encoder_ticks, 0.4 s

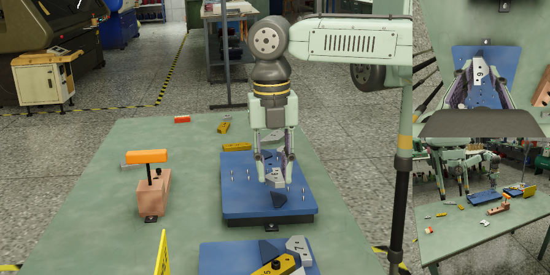R joints -107 103 77 122 -108 -94 -108, 507 272 95, -1 0 -100, 100 3 -1, 33. Torso joints 602. Base. Camera 581 1029 446, 6 -94 -34, -100 -4 -7
827,3218,2929,3437,823,980,816,33,602,0,0,2048

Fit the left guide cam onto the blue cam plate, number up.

828,3217,2930,3436,824,980,816,21,602,-55,-1,2047
